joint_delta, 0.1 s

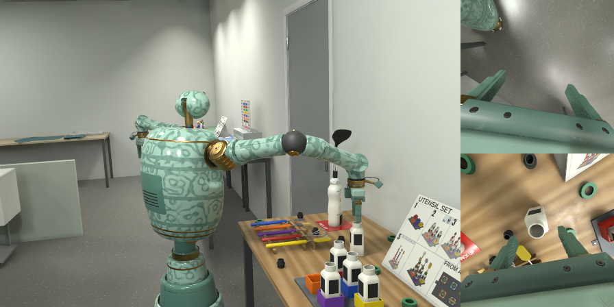R joints -34 109 10 72 -86 76 12, 406 -632 963, 1 0 -100, -75 -67 0, 73. L joints 99 30 75 91 41 130 11, 195 677 1096, 0 0 -100, 0 100 0, 110. Torso joints 339. Base. Camera -991 -1540 1502, 63 76 -16, 76 -65 -5

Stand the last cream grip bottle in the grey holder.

R449501522491519469505500 L500500500500500500500500 B500500500
